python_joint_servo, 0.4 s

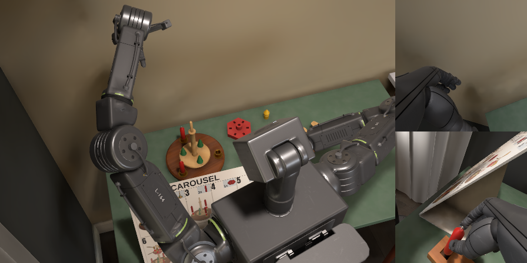R joints 68 77 -109 137 92 -38 -27, 228 -160 89, -33 7 -94, 21 98 0, 4, tips 13 28 105, 13 53 105, 6 36 55, -8 34 51, -18 33 46. L joints 145 16 -120 62 117 -77 38, 581 100 587, 0 0 -100, -100 0 0, 81, tips 13 10 103, 18 -89 104, 3 -90 105, -11 -90 102, -24 -88 86. Torso joints 724. Base. Camera -310 340 1439, 54 -24 -80, -48 -87 -6
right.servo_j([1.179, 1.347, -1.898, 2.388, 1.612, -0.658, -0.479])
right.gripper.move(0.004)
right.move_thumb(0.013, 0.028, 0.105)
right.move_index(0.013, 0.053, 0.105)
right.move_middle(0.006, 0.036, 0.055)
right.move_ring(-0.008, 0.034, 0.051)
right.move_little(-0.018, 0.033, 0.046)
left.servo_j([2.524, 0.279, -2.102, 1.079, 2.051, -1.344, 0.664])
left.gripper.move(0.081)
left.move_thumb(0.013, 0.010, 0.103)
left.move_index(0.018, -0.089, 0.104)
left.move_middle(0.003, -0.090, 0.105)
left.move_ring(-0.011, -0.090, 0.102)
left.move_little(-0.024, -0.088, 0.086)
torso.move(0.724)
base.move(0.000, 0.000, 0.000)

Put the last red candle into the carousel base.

right.servo_j([1.194, 1.352, -1.884, 2.395, 1.633, -0.677, -0.475])
right.gripper.move(0.000)
right.move_thumb(0.014, 0.038, 0.102)
right.move_index(0.014, 0.044, 0.103)
right.move_middle(0.006, 0.037, 0.055)
right.move_ring(-0.009, 0.035, 0.048)
right.move_little(-0.018, 0.035, 0.043)
